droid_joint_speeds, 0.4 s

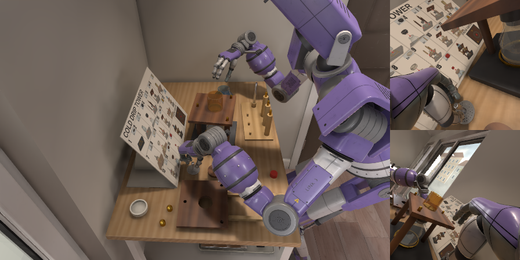R joints 34 26 44 120 96 -96 -42, 407 -292 197, 37 47 -80, 50 63 60, 76, tips 15 1 125, 24 92 126, 6 92 126, -10 40 66. L joints 61 25 -35 112 35 -81 11, 516 60 46, 0 0 -100, -82 57 0, 24, tips 15 -27 124, 24 -66 125, 6 -66 125, -10 -40 66. Torso joints 362. Base. Camera 420 718 827, 9 -73 -68, -100 -7 -5

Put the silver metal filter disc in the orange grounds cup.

[0.00, 0.00, 0.00, 0.00, 0.00, 0.00, 0.00, 0.21, 0.000, 0.000, 0.000, 0.000, 0.000, 0.000, 0.000, 0.000, 0.000, 0.000, 0.000, 0.000, 0.00, 0.00, 0.00, 0.00, 0.00, 0.00, 0.00, 0.90, 0.000, -0.019, 0.000, 0.000, 0.020, 0.000, 0.000, 0.021, 0.001, 0.000, 0.000, 0.000, 0.000, 0.000, 0.000, 0.000]
